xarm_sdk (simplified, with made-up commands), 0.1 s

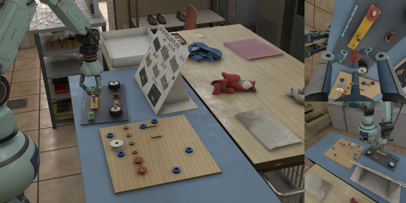R 360 308 948, -1 0 -100, 99 -10 -1, 26, tips 0 -20 146, 18 10 146, -19 11 146. Base. Camera 260 -1212 1685, 20 86 -47, 97 -25 -4
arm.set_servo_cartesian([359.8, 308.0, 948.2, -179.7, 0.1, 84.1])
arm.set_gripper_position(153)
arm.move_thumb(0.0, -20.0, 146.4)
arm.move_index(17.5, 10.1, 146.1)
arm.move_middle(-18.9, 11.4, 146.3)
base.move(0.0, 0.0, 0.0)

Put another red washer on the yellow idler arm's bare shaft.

arm.set_servo_cartesian([353.6, 336.5, 940.2, -179.5, -0.3, 83.1])
arm.set_gripper_position(65)
arm.move_thumb(0.0, -11.3, 142.6)
arm.move_index(7.9, 3.6, 141.1)
arm.move_middle(-9.1, 4.5, 141.4)
base.move(-0.1, 0.0, 0.0)
